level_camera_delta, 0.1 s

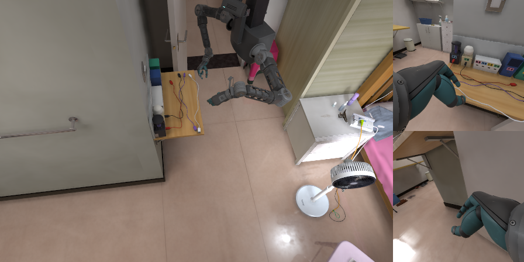R 92 1811 1591, 29 67 -69, -92 0 -38, 14, tips 15 27 124, 15 68 126, 6 43 74, -10 40 66. L 114 1397 1043, -38 79 48, 77 -1 63, 15, tips 15 -25 124, 15 -68 126, 6 -43 74, -10 -41 66. Base. Camera 2357, 1 87 50, 100 -1 0

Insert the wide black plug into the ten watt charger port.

R500500500500500500501t500499500i499500500m500500500r500500500 L500500500500500500501t501501501i500500500m500500499r500500500 B493482509
